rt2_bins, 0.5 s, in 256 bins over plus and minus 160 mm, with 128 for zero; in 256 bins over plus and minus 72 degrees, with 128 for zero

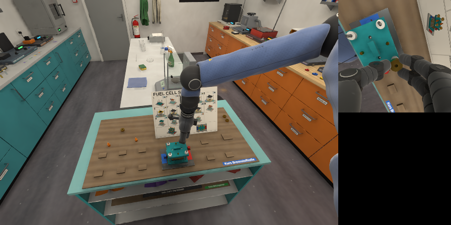R 605 -116 154, 5 2 -100, 94 -33 4, 13, tips 0 -18 176, 15 17 178, -15 17 178. Base. Head -4 42. Camera 141 -11 760, 74 -4 -67, -6 -100 0

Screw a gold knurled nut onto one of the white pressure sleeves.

0 125 118 135 128 128 128 254 128 128 128 128 128 128 128 128 128 128 128 128 128 128
